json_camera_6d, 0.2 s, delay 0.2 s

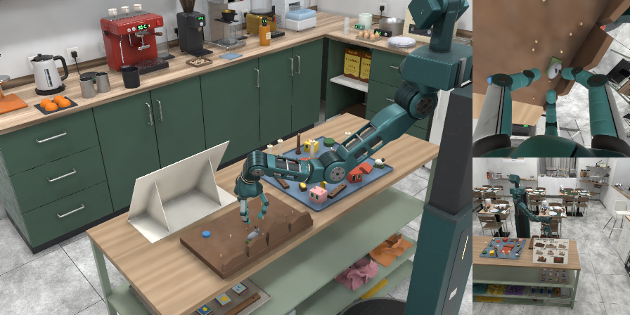R 53 205 1642, 11 90 42, 56 30 -77, 42, tips 0 -29 152, 25 15 153, -26 15 153. Base. Camera 1111, -4 -87 -49
{"arm": {"position": [0.053, 0.205, 1.642], "rotation": [0.822, -0.320, 0.471, 0.560, 0.299, -0.773], "gripper": 0.042, "thumb": [0.000, -0.029, 0.152], "index": [0.025, 0.015, 0.153], "middle": [-0.026, 0.015, 0.153]}, "base": [0.000, 0.000, 0.000]}

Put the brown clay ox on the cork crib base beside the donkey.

{"arm": {"position": [0.046, 0.122, 1.702], "rotation": [0.908, -0.247, 0.337, 0.409, 0.362, -0.838], "gripper": 0.042, "thumb": [0.000, -0.029, 0.152], "index": [0.025, 0.015, 0.153], "middle": [-0.025, 0.015, 0.153]}, "base": [0.000, 0.000, 0.000]}
